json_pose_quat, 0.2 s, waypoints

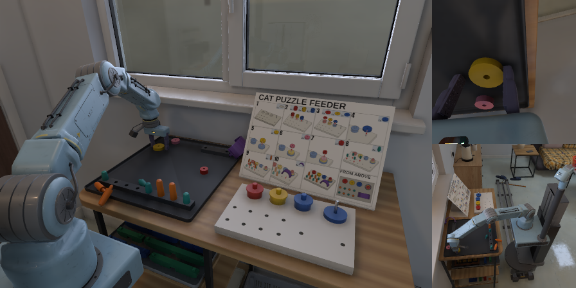R 691 236 19, 1 0 -100, 0 100 0, 62. Base. Camera -156 -474 532, 81 39 -44, 42 -91 -3
{"arm": {"position": [0.691, 0.236, 0.019], "rotation": [0.003, 0.002, 1.000, -0.001], "gripper": 0.062}, "base": [0.000, 0.000, 0.000]}

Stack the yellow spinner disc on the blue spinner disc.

{"arm": {"position": [0.691, 0.235, 0.019], "gripper": 0.022}}
